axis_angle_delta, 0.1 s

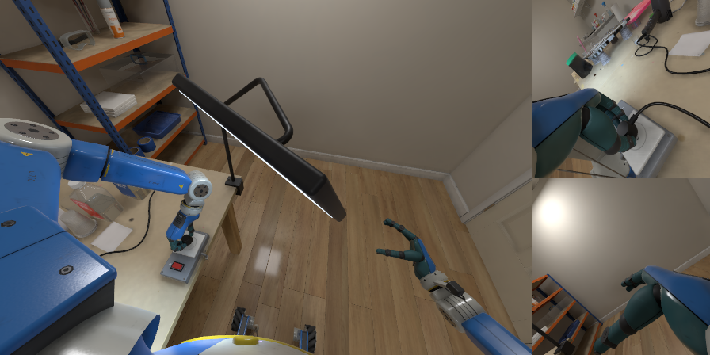R 476 -291 131, 37 93 -9, 93 -37 1, 96, tips 15 -12 123, 21 106 124, 4 106 125. L 357 347 76, 2 4 -100, 94 -34 0, 25, tips 15 -24 125, 22 -65 126, 4 -64 125. Base. Camera 130 16 708, 66 14 -74, 21 -98 0

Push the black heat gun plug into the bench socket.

right position: 0.0 0.0 0.0
left position: 0.0 0.0 -0.5; rotation: 0.57 -0.24 0.78 0.1; gripper: 1.1; thumb: 0.3 -1.8 -0.4; index: -0.1 1.1 -0.4; middle: 0.0 0.4 -0.1
base: 0.0 0.0 0.0
